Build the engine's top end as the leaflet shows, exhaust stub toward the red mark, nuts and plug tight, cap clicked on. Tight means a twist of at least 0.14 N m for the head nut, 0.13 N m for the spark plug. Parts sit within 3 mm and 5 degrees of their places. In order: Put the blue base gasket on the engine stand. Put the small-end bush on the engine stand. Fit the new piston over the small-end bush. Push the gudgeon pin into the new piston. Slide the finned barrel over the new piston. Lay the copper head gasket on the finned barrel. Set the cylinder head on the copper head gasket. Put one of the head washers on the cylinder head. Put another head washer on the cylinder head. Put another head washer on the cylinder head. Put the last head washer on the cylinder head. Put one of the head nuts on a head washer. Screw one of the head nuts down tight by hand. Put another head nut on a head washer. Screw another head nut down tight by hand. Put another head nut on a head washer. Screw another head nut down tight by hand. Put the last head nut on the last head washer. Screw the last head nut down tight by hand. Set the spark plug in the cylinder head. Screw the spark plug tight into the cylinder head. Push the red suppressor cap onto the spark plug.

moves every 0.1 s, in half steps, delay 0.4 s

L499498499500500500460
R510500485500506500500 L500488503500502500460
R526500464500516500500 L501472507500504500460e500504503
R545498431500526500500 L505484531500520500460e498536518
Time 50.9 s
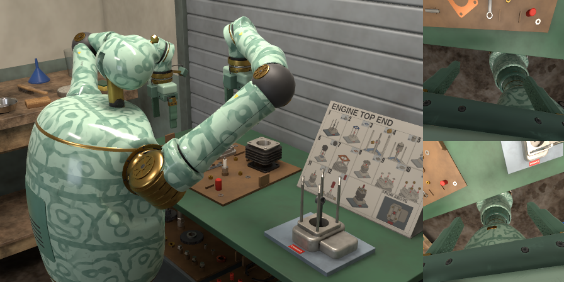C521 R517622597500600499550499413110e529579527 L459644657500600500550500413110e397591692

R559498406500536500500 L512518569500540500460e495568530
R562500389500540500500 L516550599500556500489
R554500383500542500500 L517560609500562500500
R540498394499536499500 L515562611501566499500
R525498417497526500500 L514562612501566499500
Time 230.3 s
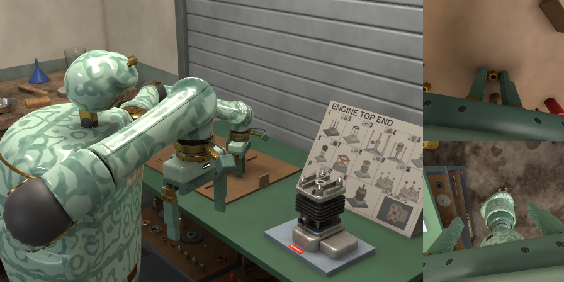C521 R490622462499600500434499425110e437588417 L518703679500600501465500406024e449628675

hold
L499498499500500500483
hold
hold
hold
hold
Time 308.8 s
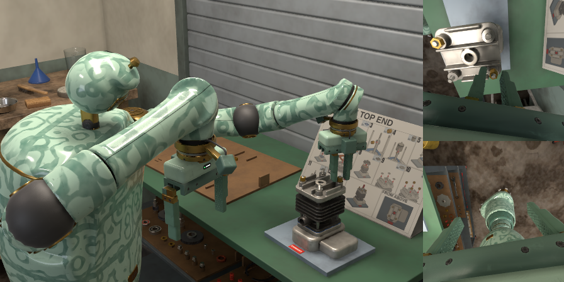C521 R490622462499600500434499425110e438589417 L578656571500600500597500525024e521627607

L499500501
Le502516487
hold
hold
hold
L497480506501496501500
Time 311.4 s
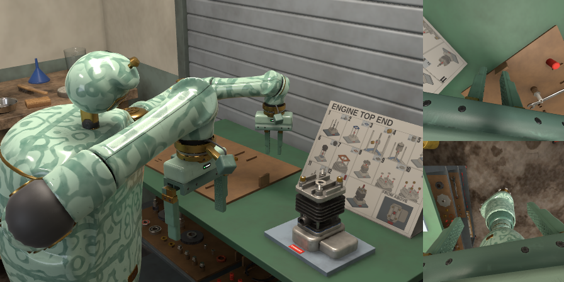C521 R490622462499600500434499425110e438589417 L541672653500600500400500500024e471626670

L453540610500390500500e456508512
L455538608500392500500e465508507
L455540608500392500500e474506505
L453538604500394500500e484500504
L455538600500398500500e491502503
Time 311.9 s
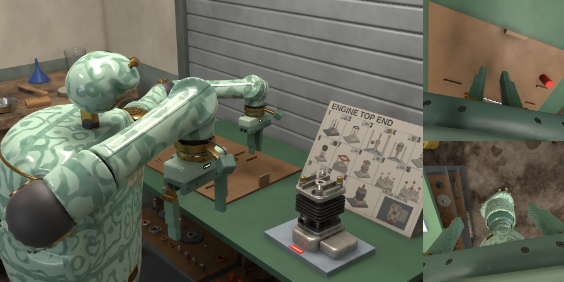C521 R490622462499600500434499425110e438589417 L528682681500600500445500417024e456627674

L466538577501422501500
L479536551503452500500
L493522521503480500500
L497508506
hold
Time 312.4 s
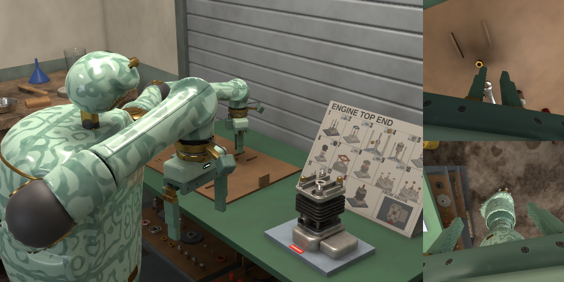C521 R490622462499600500434499425110e438589417 L516693707500600500532500405024e453628675

L500500500500500500500
hold
hold
hold
hold
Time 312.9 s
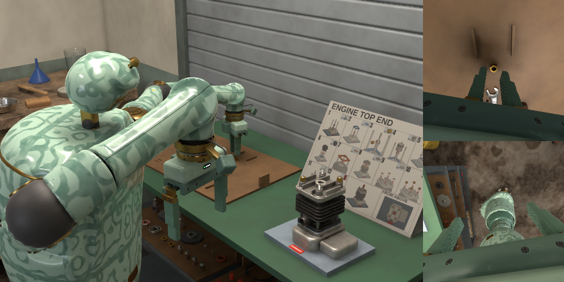C521 R490622462499600500434499425110e438589417 L515696710500600501540501408024e453628675

L499500499500486500500
L499500499499462499500
L500502500499444499500
L500502500500436500500
L501502499500434500500
L500502497499436499500
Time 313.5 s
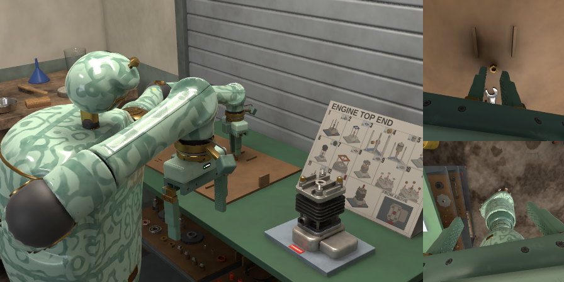C521 R490622462499600499434499425110e438589417 L515696709500600500551500414024e453628675

L499502499497436500500
L499502501499434501500
L500502500500434500500e501502501
L500502500500436500500
L500500500500436500500
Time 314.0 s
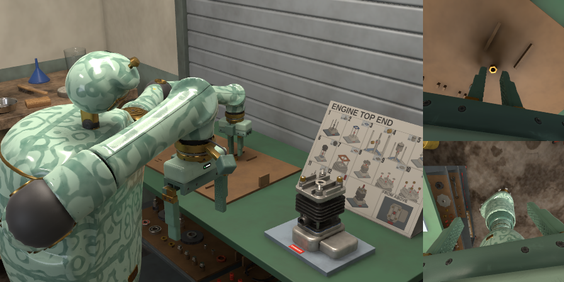C521 R490622462499600499434499425110e438589417 L515697709500600500590500456024e454627675

L500502500500436500500
L499504499499450499500
L499506499499474499500
L500508500
L500510500
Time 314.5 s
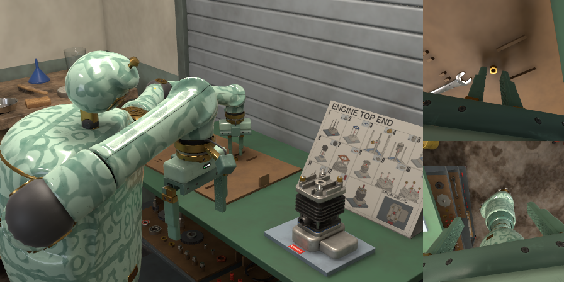C521 R490622462499600499434499425110e438589417 L516698709500600500599500514024e454626675

L499510501
L499510501
L499510499
L499510499
L500510500
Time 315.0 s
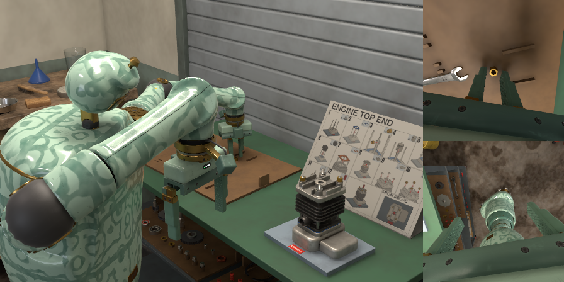C521 R490622462499600500434499425110e438589417 L516700709501600500597499525024e455626675

L500510500
L500510500
L500500500
hold
hold
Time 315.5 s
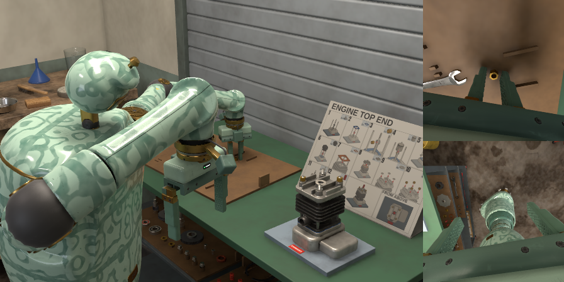C521 R490622462499600500434499425110e438589417 L516702709501600500597499525024e456627675

hold
hold
hold
L500500500500500500482
hold
L500498500
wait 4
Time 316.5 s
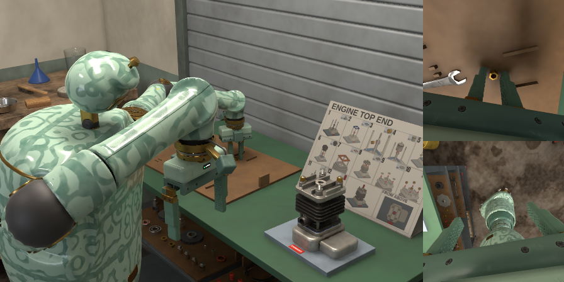C521 R490622462499600500434499425110e438589417 L516702709501600500597499525024e456627675

hold
L502478490500502500500
L506456475500504500500
L516448437500512500500
L527448401499518501500
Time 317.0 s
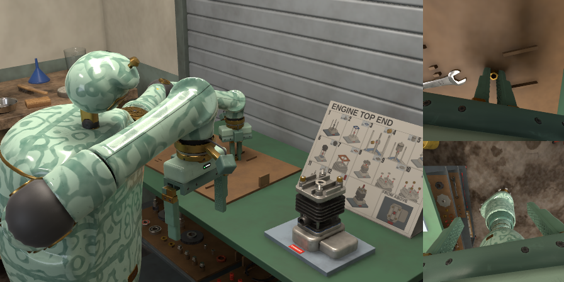C521 R490622462499600499434499425110e438589417 L516702709501600500597499525012e456627675

L533450382499522501500
L536450376499522501500
L537450375499524501500
L536450376499524501500
L536450373499522501500
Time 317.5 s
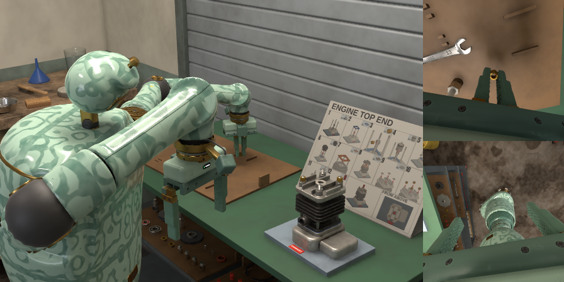C521 R490622462499600499434499425110e438589417 L521690692501600500599499514012e452624675

L536450373499522501500
L536450373499524501500
L536450376499524501500
L536450376499522501500
L536450376500522500500e590506463
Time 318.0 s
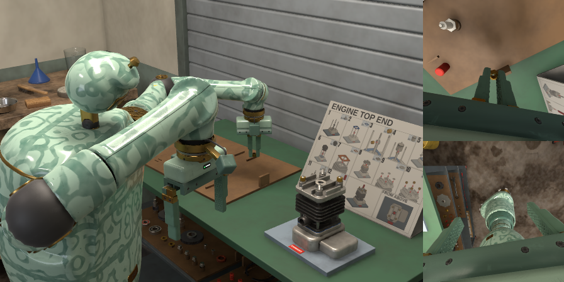C521 R490622462499600499434499425110e438589417 L532677660501600501600499493012e461624673

L534450377500524500500
L536446376500524500500
L536450376499522501500e591476433
L536450379500522500500e580454430
L536450379499522499500e570434423
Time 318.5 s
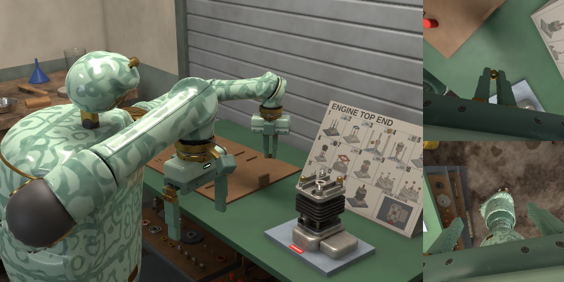C521 R490622462499600499434499425110e438589417 L542664628500600500596500473012e482626665

L534454377499522499500e562432417
L536460373499524499500e561442405
L537474375499524499500
L539482373499524499500
L536492379499522499500
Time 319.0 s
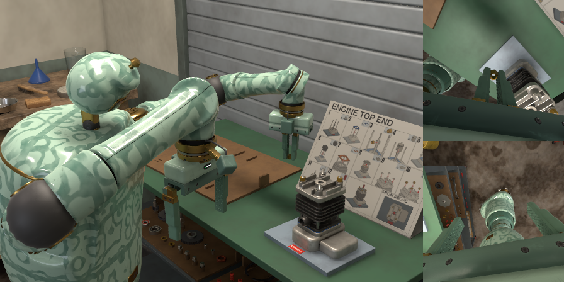C521 R490622462499600499434499425110e438588417 L552651596499600500589501454012e503614646

L527502401499518499500
L518510432499512499500
L510510468
L504506490497502500500
hold
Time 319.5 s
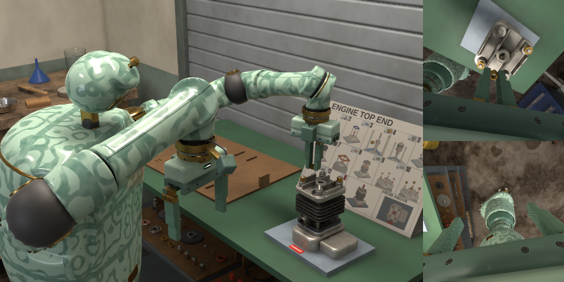C521 R490622462499600499434499425110e438588417 L561647566499600501578501438012e516608618

hold
hold
hold
hold
hold
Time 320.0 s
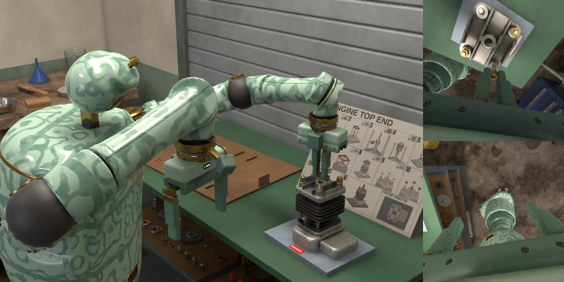C521 R490622462499600500434499425110e438588417 L563649561500600500577500436012e517609615

hold
L499500501
L499504501
L499508499
L499508499500500497500
L499508499
L499508499
L500508500
L500508500
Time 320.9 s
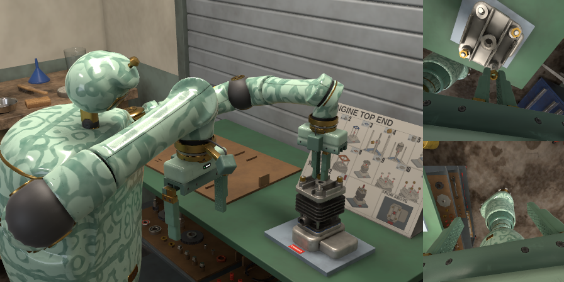C521 R490622462499600500434499425110e438588417 L563650561500600500576500436012e517609615

L499508501
L497510500
L497510500
L499508501
L499508501
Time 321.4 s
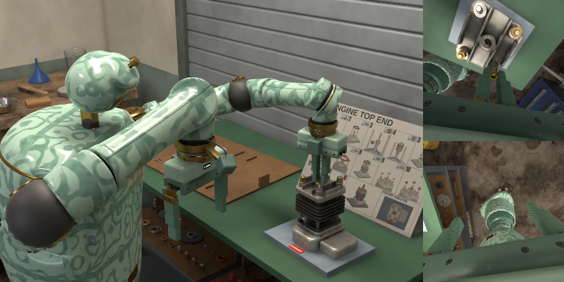C521 R490622462499600500434499425110e438588417 L563652561501600500577499436012e517611615

L500508500
L500508500
hold
L500500500500500500500
hold
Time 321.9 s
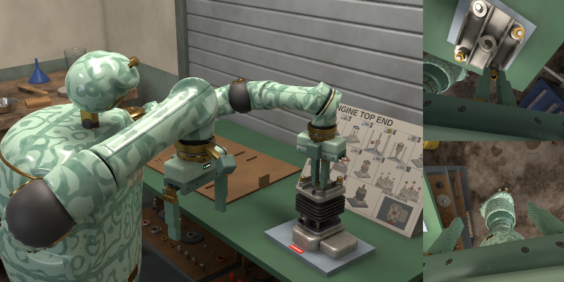C521 R490622462499600500434499425110e438588417 L563655561501600500576499436012e518612616

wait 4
L500500503500548500500
L500498503500596500500e506532497
L500498503500620500500
L500498503499620499500
L500498503499620499500
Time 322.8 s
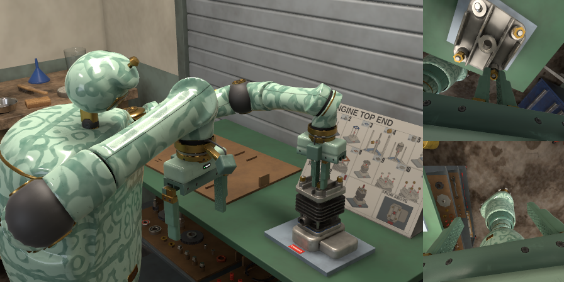C521 R490622462499600500434499425110e438588417 L563655561500600500568500427012e518613616

L500498503500622497500
L500498503500622497500
L500498503501620499500e501514496
L501498501501620499500e500506497
L501498501499620499500e500500500
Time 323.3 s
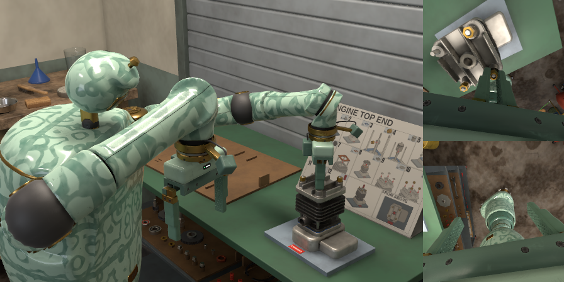C521 R490622462499600500434499425110e438588417 L563655561500600500467500405012e519622615

L501498501499620499500e500500500
L500498503500620497500e500500503
L500498503501622499500e500502500
L501498501501622499500e500502497
L501498501500622497500e500500500
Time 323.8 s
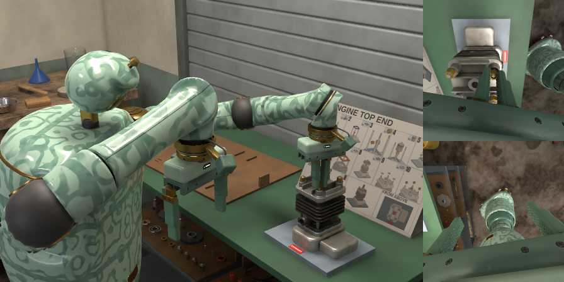C521 R490622462499600500434499425110e438588417 L563655561500600500400500494012e519624614

L501498501500620497500e499498501
L501498501500620497500e500500500
L500498503500622497500e501502499
L500498503500620497500e500500503
L499498501499620499500e500498503
